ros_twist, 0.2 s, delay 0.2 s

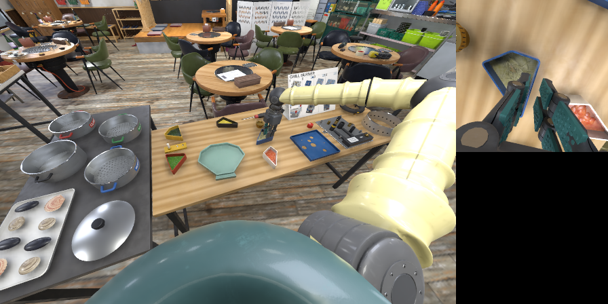R 647 -531 79, 0 0 -100, -100 4 0, 18. Camera 122 -33 684, 60 -27 -75, -41 -91 0

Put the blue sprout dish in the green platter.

twist: {linear: {x: 0.004, y: 0.002, z: -0.074}, angular: {x: 0.00, y: 0.00, z: 0.00}}
gripper: {position: 0.018}
